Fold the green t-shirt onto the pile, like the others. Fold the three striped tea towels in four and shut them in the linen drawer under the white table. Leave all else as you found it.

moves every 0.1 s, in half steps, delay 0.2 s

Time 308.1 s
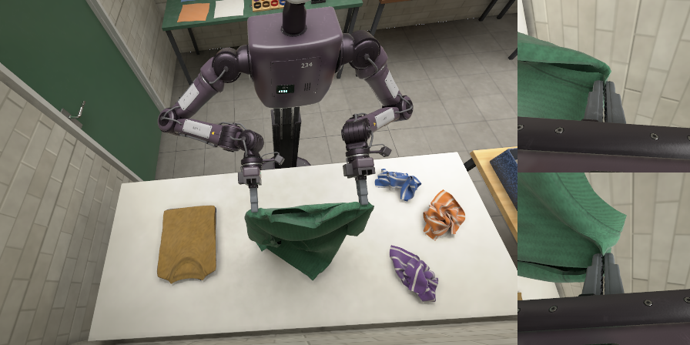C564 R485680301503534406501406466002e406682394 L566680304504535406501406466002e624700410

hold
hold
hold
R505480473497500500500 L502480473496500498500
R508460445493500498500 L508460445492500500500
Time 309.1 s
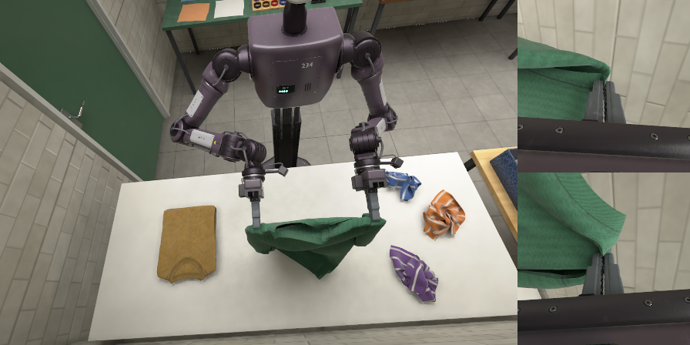C564 R487671286503529404501404471002e415688386 L568671290504530405501404470002e610707402

R510452438492500500500 L511452439490500498500
R510452438490498498500 L510452438492500500500
R510452438490498498500 L510454438492500500500
R510452438492500500500 L510452438492500500500
R508452439492500500500 L508452439492500500500e484462452
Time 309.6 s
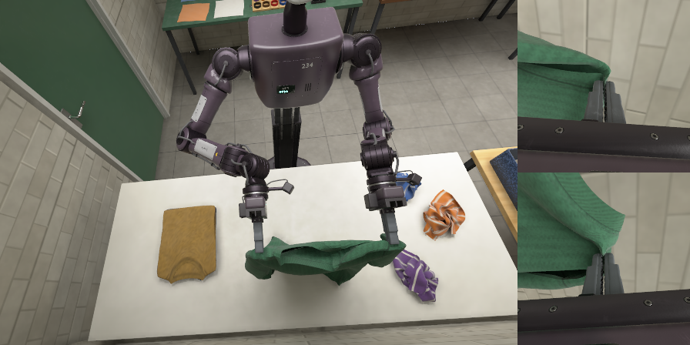C564 R490657266505521402501402479002e424685374 L571657270505522403501402478002e601703388

R507450446490500498500 L508450445490500501500e490460455
R504448452490500498500 L505448453489500500500
R502448456490500501500 L504446458489500500500
R500444456490500501500 L504446455489500500500
R502446456490500498500 L502448456490500498500
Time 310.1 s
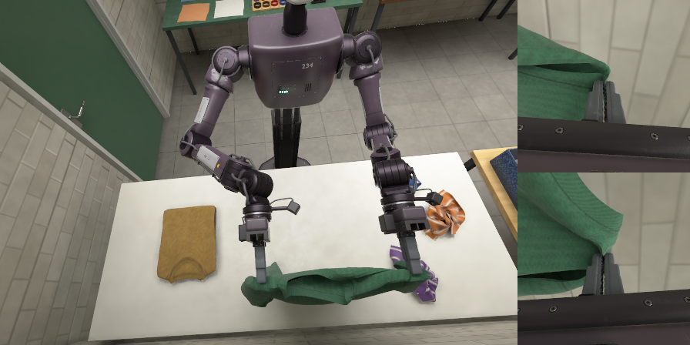C564 R492644249505514401500401486002e432677363 L573644253505514401501401486002e596694375

R504448455490500498500 L502448456490500498500
R504448455489500500500 L504448455492500500500
R502450459490500498500 L504450458492500500500
R500468477494500500500 L503468477
hold
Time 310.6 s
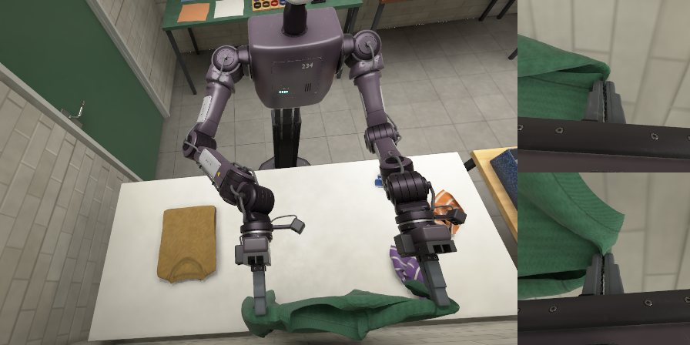C564 R493630235504505400500400495002e439668356 L573630239505506400500400494002e592682365

L500496508497500500500
hold
hold
hold
hold
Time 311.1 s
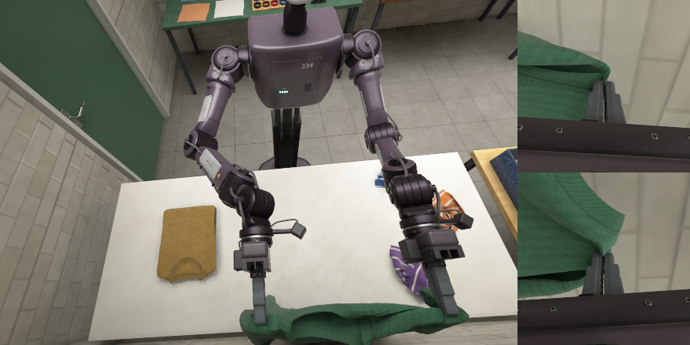C564 R493627233505504400500400496002e441665354 L574628237505503400500400497002e591679363

hold
hold
hold
hold
hold
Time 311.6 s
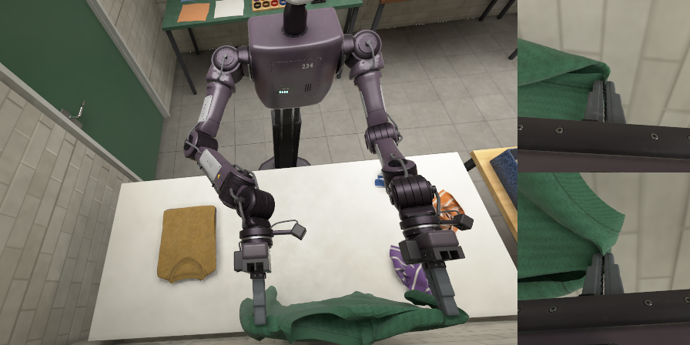C564 R493628233505504400500400496002e441665354 L574628237505503400500400497002e591679363

hold
hold
hold
hold
hold
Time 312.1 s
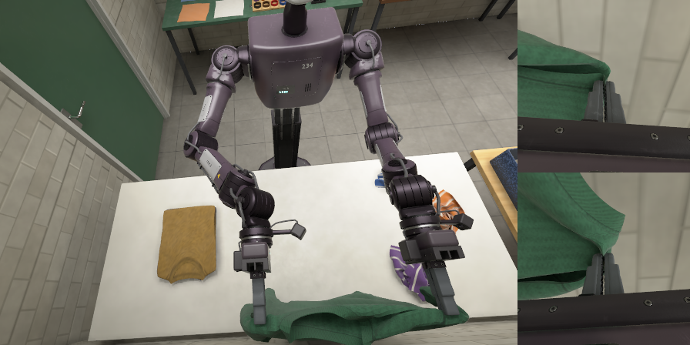C564 R493628233505504400500400496002e441665354 L574628237505504400500400496002e591679363

hold
hold
hold
hold
hold
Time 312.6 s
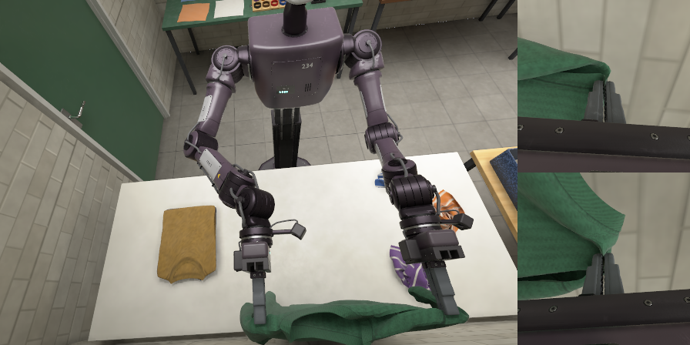C564 R493628233505504400500400496002e441665354 L574628237505503400500400497002e591679363

hold
hold
hold
hold
hold
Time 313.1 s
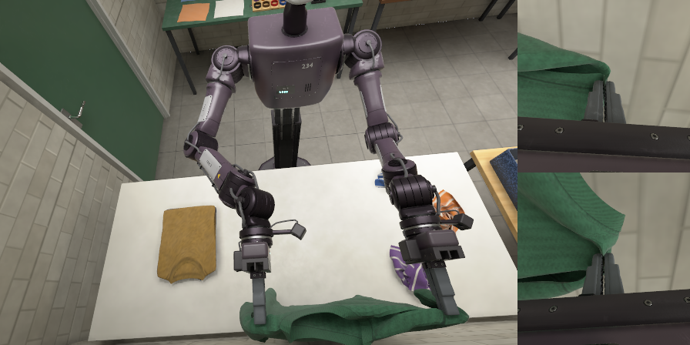C564 R493628233505504400500400496002e441665354 L574628237505504400500400496002e591679363

hold
hold
hold
hold
hold
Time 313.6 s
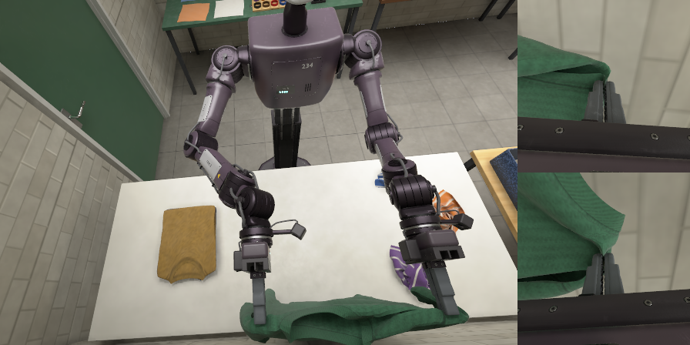C564 R493628233505504400500400496002e441665354 L574628237505504400500400496002e591679363

hold
hold
hold
hold
hold
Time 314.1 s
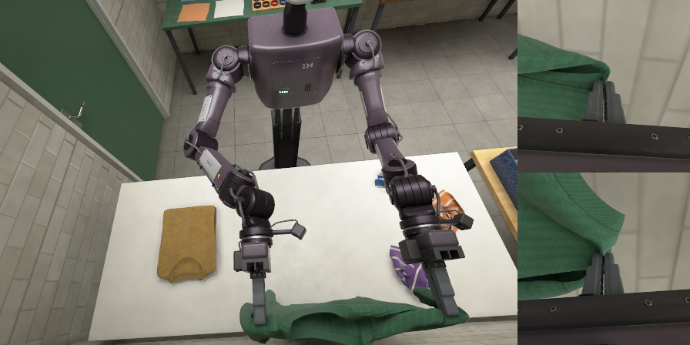C564 R493628233505504400500400496002e441665354 L574628237505504400500400496002e591679363

hold
hold
hold
hold
hold
hold
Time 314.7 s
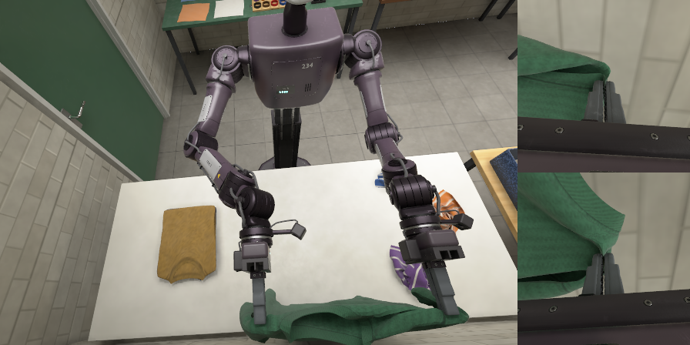C564 R493628233505504400500400496002e441665354 L574628237505504400500400496002e591679363

hold
hold
R502518493500500500500 L500526492501500501500e501496499
R503536480503498500500 L502558479503500500500e500502500
R505544473504498502500 L502572473503500500500e494506500
R505544476504500502500 L502568476504500502500e492504500
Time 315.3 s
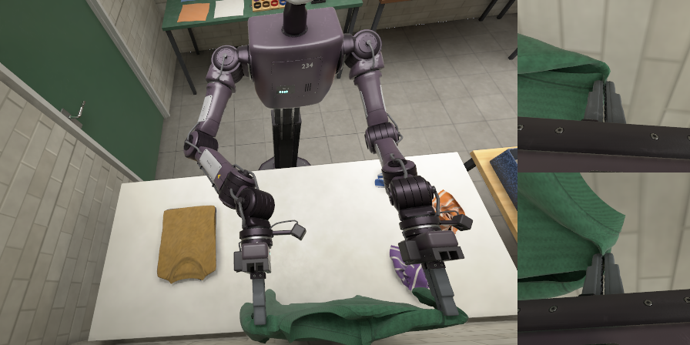C564 R493629232505504400500400496002e442665354 L573630236505504400501400496002e591679364

R501546499506500500500 L500558497506500500500
R500546520508500500500 L498548521507500499500
R497544531508500500500 L498546532508498500500
R496544534508500500500 L499544534508498500500
R496546548508500500500 L499544545510500502500
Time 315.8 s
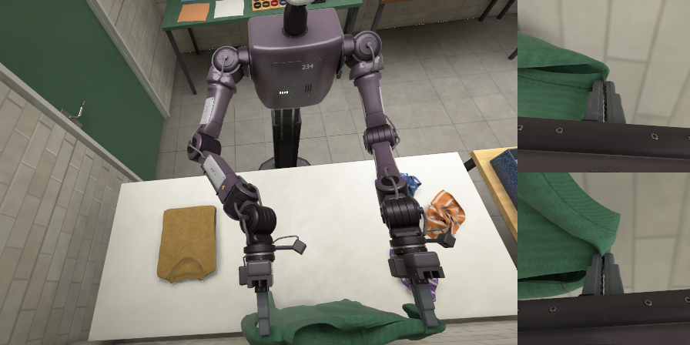C564 R494642228505509401501400491002e443669355 L574647231505509401501400491002e591684367

R497546564510500502500 L500544561511500500500e515536533
R498544574511500500500 L499542571511500500500e520538539
R497542575511500500500 L497540572511500500500
R496546571511500500500 L499544568511500500500
R496550565511500500500 L499548562511500500500
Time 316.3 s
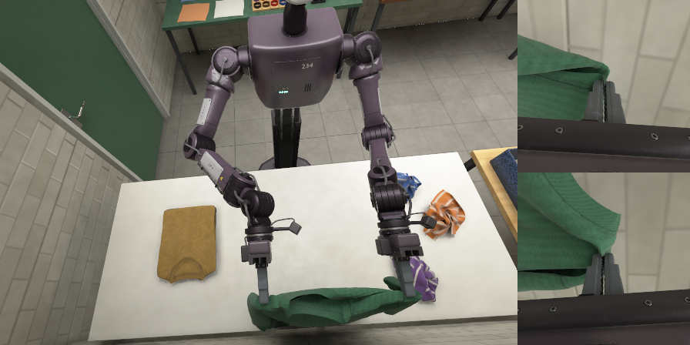C564 R493656243505519402501402481002e435678362 L573661246505519402501402481002e595695376

R497552561511500500500 L497550558511500500500
R496552559513502502500 L497552558511500500500e513524540
R497552561513500502500 L497552558511500500500
R499552562511500500500 L499552559511500500500
R497552561511500500500 L499550559511498500500
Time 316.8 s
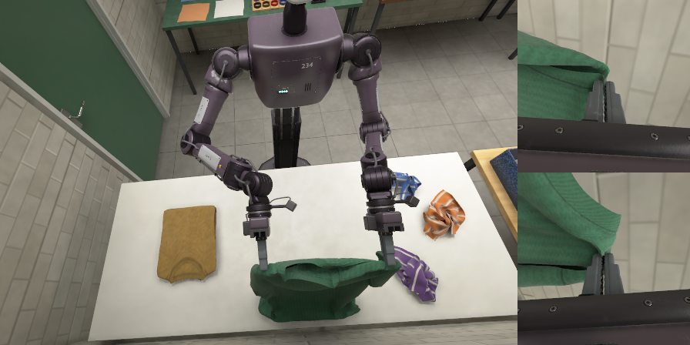C564 R492669259505529404501404471002e428686372 L572673262505529404501404471002e598704389

R497552561511500500500 L499550559511498500500
R497552561511500500500 L497550561513500502500e510516545
R497552561513500502500 L499552559513500502500
R497552561513500502500 L497552558511500500500
R497554561511502500500 L497552558511500500500
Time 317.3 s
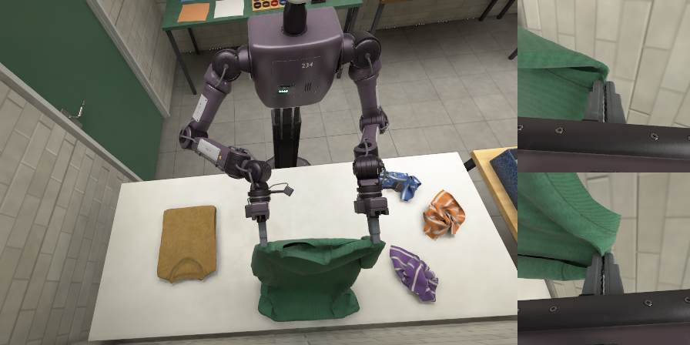C564 R491684276505539408502408461002e423692383 L572688278505539408502408461002e602710403

R497554561510500502500 L497550558511500500500
R497554561510500502500 L497552558511500500500
R499554559511500500500 L497552558511500500500e519500543
R497554558511500500500 L499552557511500500500e522496540
R497554558511500500500 L499552557511500500500
